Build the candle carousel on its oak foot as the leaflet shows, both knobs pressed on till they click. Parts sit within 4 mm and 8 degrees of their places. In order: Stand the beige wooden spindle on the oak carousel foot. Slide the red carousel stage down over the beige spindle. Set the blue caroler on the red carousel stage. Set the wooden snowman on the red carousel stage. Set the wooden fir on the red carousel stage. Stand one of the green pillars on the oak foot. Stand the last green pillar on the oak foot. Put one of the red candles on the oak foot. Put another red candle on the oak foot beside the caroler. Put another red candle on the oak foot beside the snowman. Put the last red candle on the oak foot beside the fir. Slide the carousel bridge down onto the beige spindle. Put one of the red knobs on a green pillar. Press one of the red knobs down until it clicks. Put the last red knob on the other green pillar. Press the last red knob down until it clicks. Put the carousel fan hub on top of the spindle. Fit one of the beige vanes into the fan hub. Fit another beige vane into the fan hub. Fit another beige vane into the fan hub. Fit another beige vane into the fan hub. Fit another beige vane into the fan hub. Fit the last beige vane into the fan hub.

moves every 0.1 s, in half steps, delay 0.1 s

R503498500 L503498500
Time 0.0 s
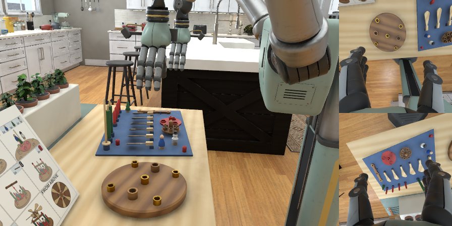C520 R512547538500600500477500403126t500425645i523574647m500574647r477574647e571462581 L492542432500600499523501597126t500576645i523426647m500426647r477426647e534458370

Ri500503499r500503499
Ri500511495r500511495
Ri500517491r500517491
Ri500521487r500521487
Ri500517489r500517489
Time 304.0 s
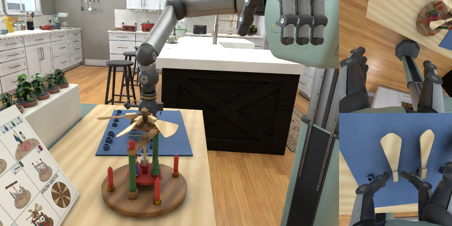C520 R481613502500600506494494600023t500478645i523603629m500519647r477603629e506493547 L538505358501600499473501596126t500576645i523426647m500426647r477426647e609426333

Rt500503499i500499501m500495499r500499501
Rt500501500i500500501m500499500
Rt500501500
hold
hold
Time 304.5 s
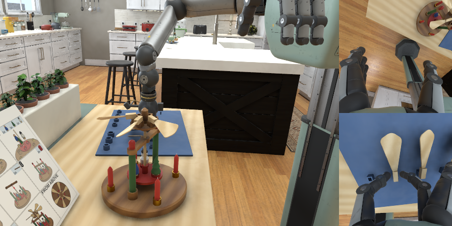C520 R481613502499600506494494600020t500480645i523603629m500517647r477602629e506493548 L538505358501600499473501596126t500576645i523426647m500426647r477426647e609426333

R500500500i500502498r500501499
R500502500498498499500t500501500i500502498m500498500
Rt500505500m500495500
R502500501500500500500
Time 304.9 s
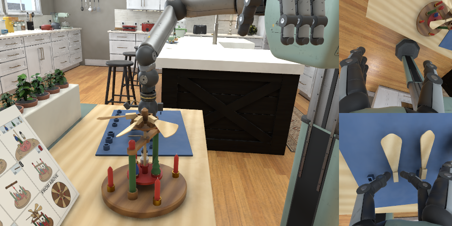C520 R481613502500600506494494600020t500480645i523601631m500518647r477603629e506493547 L538505358501600499473501596126t500576645i523426647m500426647r477426647e609426333

Rt500505500m500495500
Rt500505500m500495500
Rt500505500m500495500
Rt500505498i500502498m500492496r500499501
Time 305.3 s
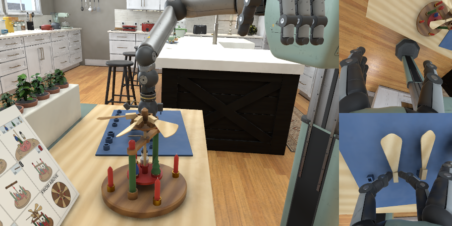C520 R481613502500600506494494600009t500485645i523600631m500513647r477603629e506493547 L538505358501600499473501596126t500576645i523426647m500426647r477426647e609426333

Rt500515492i500499500m500475486r500495505
Rt500525485i500496503m500462473r500494505
R502498501t500528483i500494505m500459471r500494505
Ri500495504r500494505
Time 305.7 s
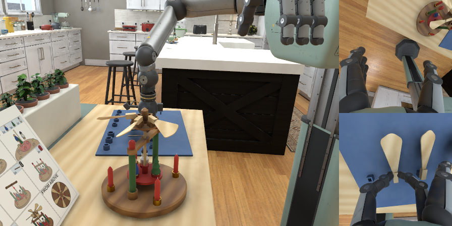C520 R481613502500600506494494600005t500488644i523595636m500511646r477598633e506493547 L538505358501600499473501596126t500576645i523426647m500426647r477426647e609426333

Ri500497502r500494505
Ri500497502m500459471r500493505
hold
Ri500497502
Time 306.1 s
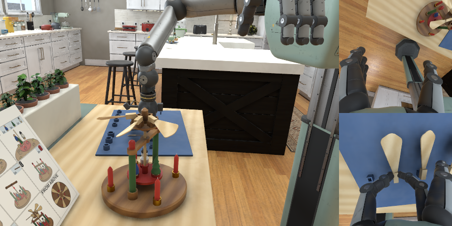C520 R481613502500600506494494600005t500488644i523590639m500511646r477591639e506493547 L538505358501600499473501596126t500576645i523426647m500426647r477426647e609426333

R502496501i500497502r500496503
R502482501i500497502r500495503
R503464500
R503444500r500499500
R501428496r500499500
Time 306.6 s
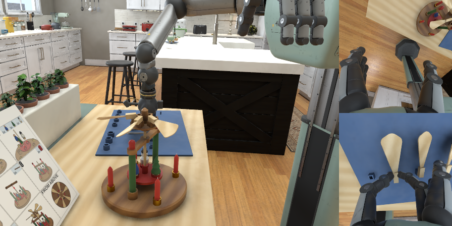C520 R481609502500600506494494600005t500488644i523587641m500511646r477585642e507491549 L538505358501600499473501596126t500576645i523426647m500426647r477426647e609426333

R499408484500508500500t500526485r500498501
R499394472502518501500r500496502
R499394452502526501500e490448477
R500402434503534500500e481452455
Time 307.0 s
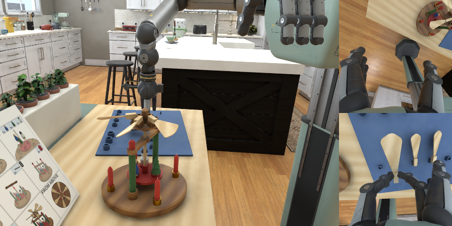C520 R480590499499600506500494600005t500488644i523587641m500511646r477583643e508482551 L538505358501600499473501596126t500576645i523426647m500426647r477426647e609426333

R499418419503538500500r500497501e475446428
R497432405502538501500e473438407
R495442398503536502500e476446396
R499448393503536500500r500498501e483454391
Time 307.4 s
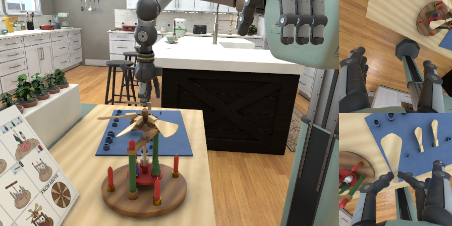C520 R480574484500600507524493597005t500488644i523587641m500511646r477580644e503469538 L538505358501600499473501596126t500576645i523426647m500426647r477426647e609426333

R499452393502538501500e489460389
R497452395502538501500e496470394
R499452393502536501500e505470388
R497454395502536501500e513470387
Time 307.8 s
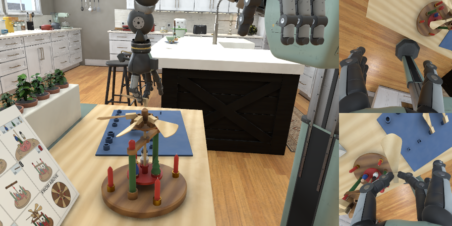C520 R479561458502600509553492584005t500488644i523587641m500511646r477578645e501460515 L538505358501600499473501596126t500576645i523426647m500426647r477426647e609426333

R498456398502536501500e521474387
R499464406502532501500e522488396
R499486429502522501500e518506418
R499506452500514500500
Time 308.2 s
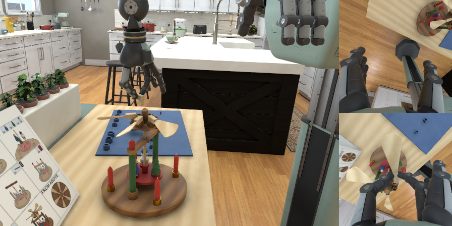C520 R478552435503599510573490567005t500488644i523587641m500511646r477578645e505455491 L539505358501600499473501596126t500576645i523426647m500426647r477426647e609426333

R499512479
R500508497
R502504504499500502500
hold
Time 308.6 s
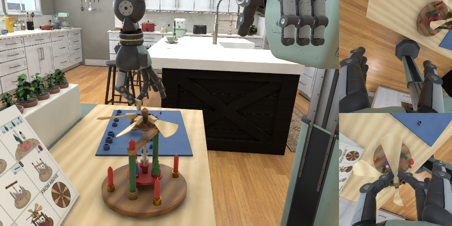C520 R477554428504599510577490563005t500488644i523587641m500511646r477578645e507457484 L538505358501600500473501596126t500576645i523426647m500426647r477426647e609426333

hold
hold
R502500504
hold
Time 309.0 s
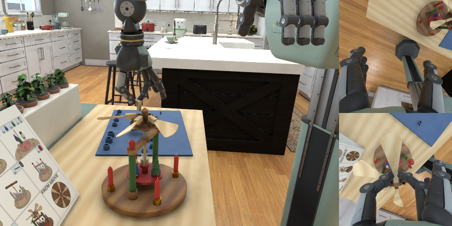C520 R478554428504599510578491562005t500488644i523587641m500511646r477578645e506458484 L539505358501600500473501596126t500576645i523426647m500426647r477426647e609426333

R502502504
R505506504500502500500
R505510504
R503508502
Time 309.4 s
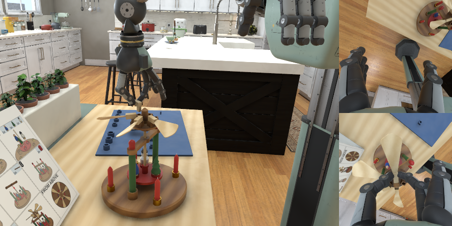C520 R478555429504599510578491562005t500488644i523587641m500511646r477578645e506458484 L538505358501600500473501596126t500576645i523426647m500426647r477426647e609426333

hold
R502498501500500500500
hold
R502498504
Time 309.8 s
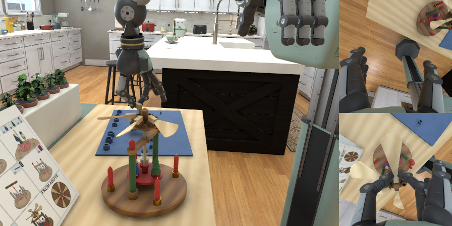C520 R478556428504599510578490562005t500488644i523587641m500511646r477578645e506459484 L538505358501600500473501596126t500576645i523426647m500426647r477426647e609426333

hold
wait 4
R504500505
hold
hold
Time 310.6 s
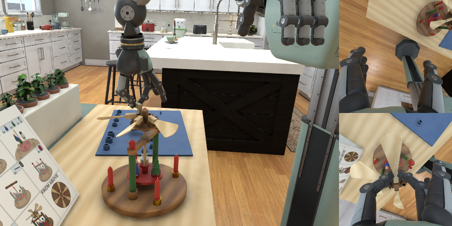C520 R478556429504599511578490562005t500488644i523587641m500511646r477578645e506459484 L538505358501600500473501596126t500576645i523426647m500426647r477426647e609426333

hold
hold
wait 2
R500502503501500498500
R499508502
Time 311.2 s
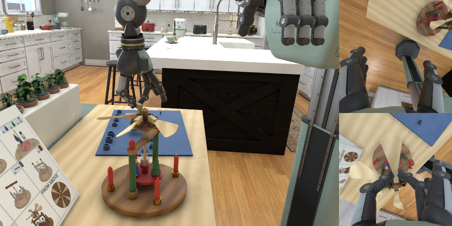C520 R478556429504599511578490562005t500488644i523587641m500511646r477578645e506459484 L538505358501600500473501596126t500576645i523426647m500426647r477426647e609426333

R502512501
R500510503
R502504504
hold
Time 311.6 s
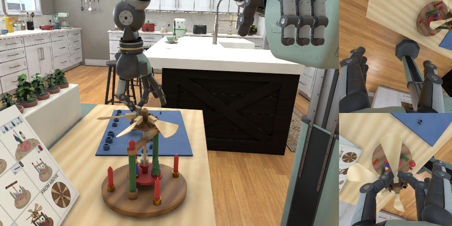C520 R478559429505599511578489562005t500488644i523587641m500511646r477578645e506461483 L538505358501600500473501596126t500576645i523426647m500426647r477426647e609426333

hold
hold
hold
R502504501
R503510502499498502500
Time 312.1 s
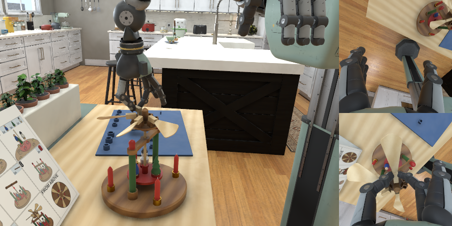C520 R478559429505599511578489562005t500488644i523587641m500511646r477578645e506461483 L539505358501600500473501596126t500576645i523426647m500426647r477426647e609426333

R503510502
R502506504t500520490m500467480
Rt500507497m500488495
Rt500499500m500500501
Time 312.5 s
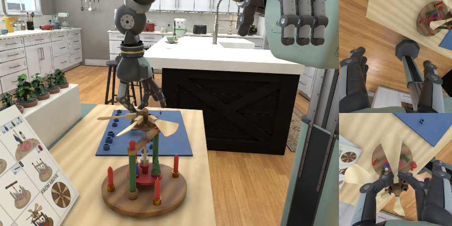C520 R478561429504599511578490562005t500488644i523587641m500511646r477578645e505462483 L538505358501600500473501596126t500576645i523426647m500426647r477426647e609426333

Rm500501500
Rt500499500
Rm500500499
Rt500497500m500501499
Rm500502499
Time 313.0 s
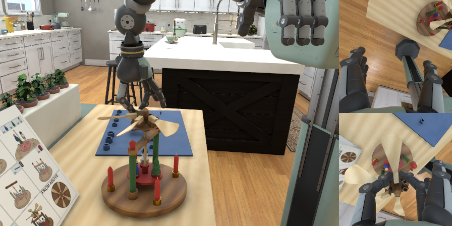C520 R478561429504599511577490562010t500486644i523587641m500514646r477578645e505462483 L538505358501600500473501596126t500576645i523426647m500426647r477426647e609426333

Rt500497499
Rt500498500i500504498m500502500r500506497
Ri500508494m500502501r500514492
Rt500498501i500511492m500502501r500514492
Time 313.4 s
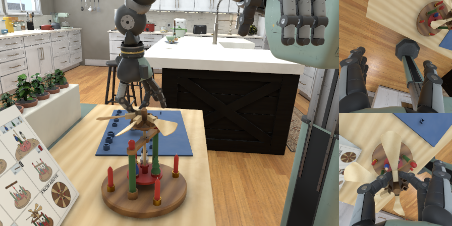C520 R478561429504599511577490562014t500483644i523588641m500515646r477578645e505462483 L539505358501600500473501596126t500576645i523426647m500426647r477426647e609426333

Ri500508494r500513492
Rr500512492
Ri500504496r500510492
R502496501t500497500i500504496m500502500r500507494
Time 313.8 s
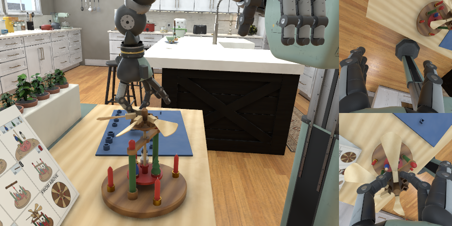C520 R478561429504599511577490562017t500482644i523597634m500517646r477595635e505462483 L538505358501600500473501596126t500576645i523426647m500426647r477426647e609426333

R502480501t500496500m500504500
R502462507t500498500m500502500r500504496
R501452531500494500500t500498500m500502500r500504496
R502456560500488500500
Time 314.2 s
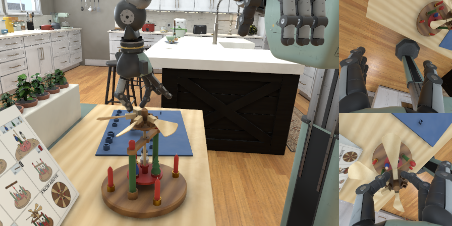C520 R478557429504599511578490562023t500479644i523596634m500519646r477599633e506459484 L538505358501600500473501596126t500576645i523426647m500426647r477426647e609426333

R505480589498480499500
R505512609498472499500
R504530614498470499500r500504496
R503538611498468499500e496502595
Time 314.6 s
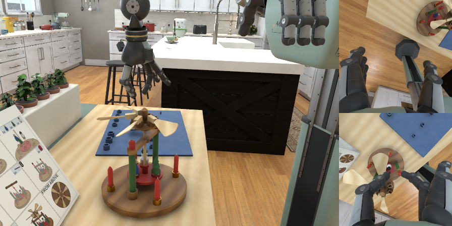C520 R478553446502599511567490573024t500478644i523596634m500520647r477598633e504454501 L539505358501600500473501596126t500576645i523426647m500426647r477426647e609426333

R503540608498468499500e501504591
R505540609498468499500r500504496e504512594
R505540609497470498500e505530599
R506542610498470499500e510534599
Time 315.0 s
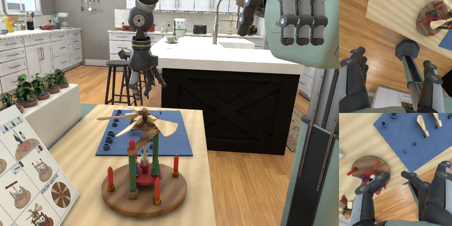C520 R479562470501600509548491588025t500478644i523596634m500520647r477598633e504455523 L538505358501600500473501596126t500576645i523426647m500426647r477426647e609426333

R505542612498468499500e516544598
R503542608498468499500r500504496e523546595
R503546608498468499500r500506494e528554592
R505552605498468499500e532550583
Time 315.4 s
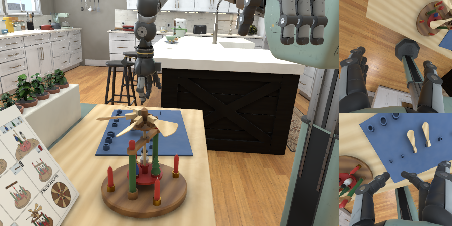C520 R479572493500600508525493596025t500478644i523596634m500520647r477598633e507464545 L538505358501600500473501596126t500576645i523426647m500426647r477426647e609426333

R505564592498468499500e531562569
R503578578500470500500r500504496e526574555
R502590560500476500500e516572532
R502590540500484500500e507562513 Le493498502
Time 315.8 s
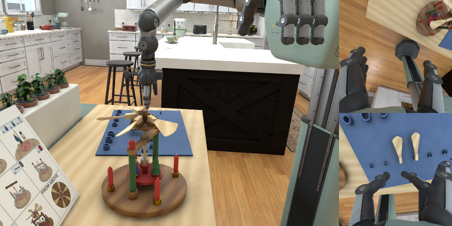C520 R480584512500600506504494600025t500478644i523596634m500520647r477599632e514477561 L539505358501600500473501596126t500576645i523426647m500426647r477426647e609426333

R504574521500492500500
R504556508
R503532500r500504496
R503514500
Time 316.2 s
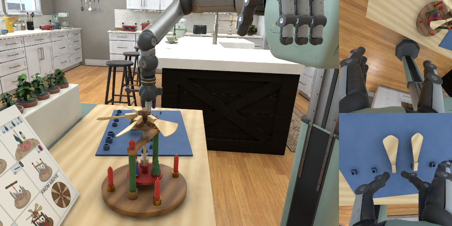C520 R480603519500600506494494600025t500478644i523596634m500520647r477598633e515488562 L538505358501600499473501596126t500576645i523426647m500426647r477426647e609426333

R503504500
hold
Rr500504496
hold
